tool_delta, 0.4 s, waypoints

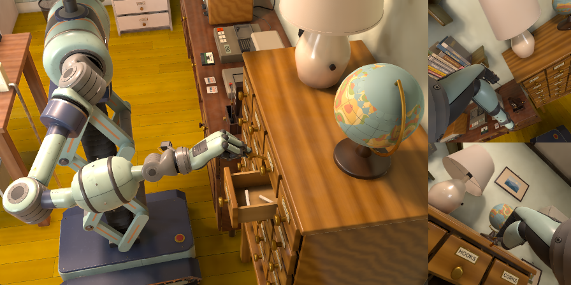R 55 768 724, 87 49 13, 48 -87 7, 0, tips 16 40 124, 17 51 126, 6 45 63, -10 43 55. L -100 558 1186, 0 100 0, -98 0 -20, 96, tips 15 12 123, 21 -106 124, 4 -106 125, -13 -107 122. Camera 1994, -2 71 70, 100 3 0

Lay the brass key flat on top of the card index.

R500529517472500500500t503523490i505476487m500500500r500500500 L500500500
